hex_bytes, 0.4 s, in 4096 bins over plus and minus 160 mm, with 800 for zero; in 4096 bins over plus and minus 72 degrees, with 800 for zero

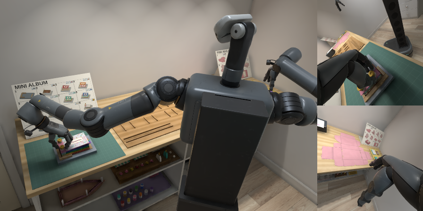R 653 509 1123, 0 100 0, 22 0 98, 96, tips 17 -13 122, 29 106 123, 6 107 125, -18 107 121. L -417 763 816, 0 100 1, -96 0 -29, 24, tips 17 -26 124, 25 -67 125, 6 -67 124, -13 -42 59. Base. Camera 847, 4 52 85, 100 -7 0

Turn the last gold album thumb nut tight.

8008008008008008000008008008008008008008008008008008008007EF7F38037FD800653BE380080080080080080080080080080280D839800800800
